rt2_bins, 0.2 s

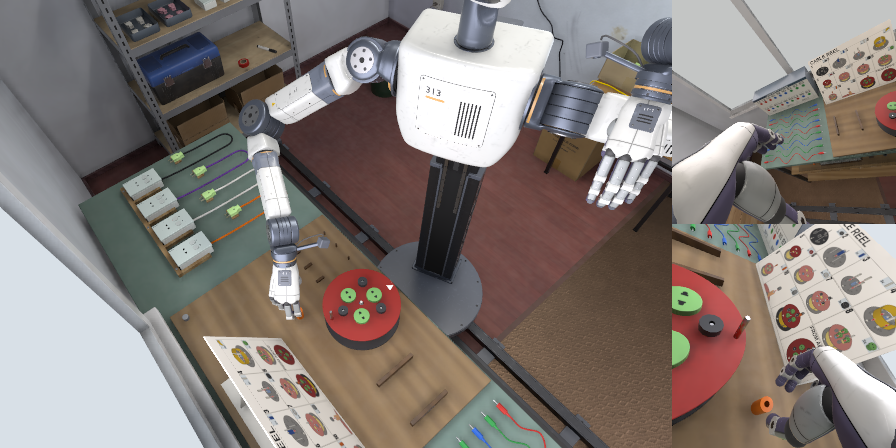R 525 -236 89, 0 0 -100, 90 44 -1, 35, tips 15 22 124, 24 71 125, 6 72 125, -10 40 66, -21 39 59. L 250 300 568, 0 0 -100, -100 0 0, 96, tips 15 12 123, 21 -106 124, 4 -106 125, -13 -107 122, -28 -104 102. Base. Camera 908 164 1177, -49 -32 -81, -46 89 -7

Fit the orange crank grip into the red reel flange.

0 129 128 116 128 128 128 164 128 128 128 128 128 128 128 128 128 128 128 128 128 128 128 128 128 128 128 128 128 0 128 128 128 128 128 128 128 128 128 128 128 128 128 128 128 128 128 128
